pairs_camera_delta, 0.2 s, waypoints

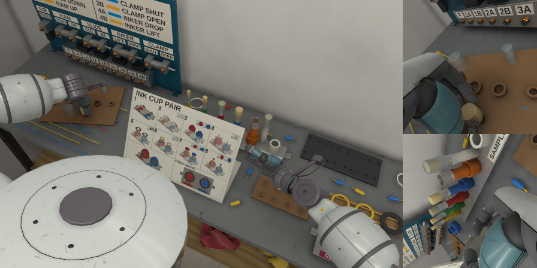R 141 42 1062, -82 -57 10, 4 12 99, 11, tips 24 36 133, 26 80 136, 9 55 93. L -479 -106 1346, -1 60 80, 58 65 -49, 26, tips 22 -33 153, 33 -80 154, 9 -80 154. Base. Camera 1059, 1 -61 -80

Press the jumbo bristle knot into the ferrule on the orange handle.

R: position x=+0 y=-1 z=+0 rotation rx=-0.2 ry=+0.0 rz=+0.0 grip=-1 thumb thumb_x=+0 thumb_y=+1 thumb_z=+0 index index_x=+0 index_y=+0 index_z=+0 middle middle_x=+0 middle_y=+0 middle_z=+0 | L: position x=+0 y=-24 z=-32 grip=-16 thumb thumb_x=+0 thumb_y=-5 thumb_z=-1 index index_x=+0 index_y=+2 index_z=-1 middle middle_x=+1 middle_y=+1 middle_z=-1
